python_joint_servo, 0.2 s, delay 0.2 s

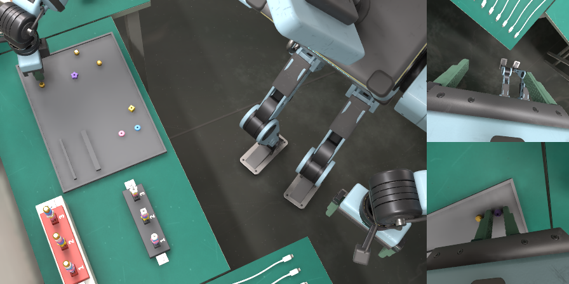R joints 135 68 -119 76 -81 75 -139, 523 -548 821, 0 0 -100, -57 -82 0, 22. L joints 7 133 40 114 128 -81 45, 426 284 1056, 0 0 -100, 0 -100 0, 110. Torso joints 351. Base. Camera 833 216 2099, -32 -22 -92, -64 76 4
right.servo_j([2.349, 1.181, -2.083, 1.334, -1.414, 1.309, -2.428])
right.gripper.move(0.022)
left.servo_j([0.122, 2.315, 0.693, 1.997, 2.237, -1.420, 0.785])
left.gripper.move(0.110)
torso.move(0.351)
base.move(0.000, 0.000, 0.000)

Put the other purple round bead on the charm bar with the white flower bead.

right.servo_j([2.348, 1.181, -2.083, 1.333, -1.415, 1.308, -2.428])
right.gripper.move(0.016)
